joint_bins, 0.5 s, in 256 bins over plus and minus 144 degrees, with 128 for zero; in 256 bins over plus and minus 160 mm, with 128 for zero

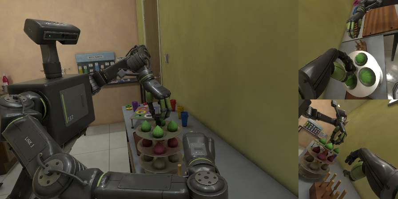R joints 68 30 -48 40 142 -94 -86, 567 -162 187, -8 76 -65, -6 64 76, 24, tips 15 28 124, 23 67 125, 6 67 125, -10 40 66, -21 39 60. L joints 120 27 -101 112 83 -63 61, 449 -1 238, 0 1 -100, -88 48 0, 27, tips 15 -25 124, 25 -67 126, 6 -67 125, -10 -42 56, -22 -42 51. Torso joints 411. Base. Camera 582 -655 479, -23 94 -25, 97 23 -7

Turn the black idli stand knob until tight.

128 128 128 128 128 128 128 65 128 128 128 128 128 128 128 128 128 128 128 128 128 128 128 119 132 135 120 146 132 80 31 129 121 124 128 132 126 128 131 126 128 127 128 128 128 128 128 128 128 128
